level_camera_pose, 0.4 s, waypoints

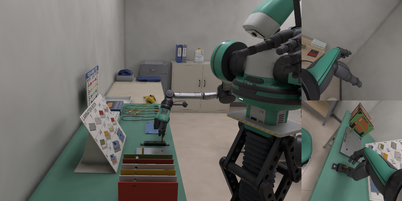R 74 552 1334, -15 99 -3, -22 -6 -97, 27, tips 15 26 124, 24 68 125, 6 67 125, -10 40 66, -22 39 59. L 206 38 484, -93 29 -24, -22 8 97, 96, tips 15 12 123, 21 -106 124, 4 -106 125, -13 -107 122, -28 -104 102. Base. Camera 623, 0 26 96, 100 -2 0
R518638583485599497478494403027t500500500i500500500m500500500r500500500l500500500 L552509371407529476478508597096t500500500i500500500m500500500r500500500l500500500 B500500500

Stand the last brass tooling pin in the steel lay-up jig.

R518641583485599497478494403017t500504500i500494500m500496500
